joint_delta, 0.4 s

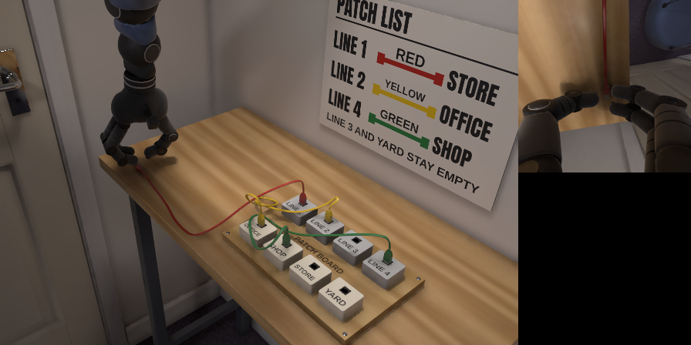R joints -45 133 20 121 -38 9 23, 654 -369 31, 8 16 -98, -61 79 7, 17, tips 0 -20 158, 15 19 160, -15 19 160. Torso joints 658. Base. Camera -202 -790 605, 82 15 -55, 19 -98 1

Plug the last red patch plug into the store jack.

R490501503496507494500500t500500500i500500500m500500500 B500500500
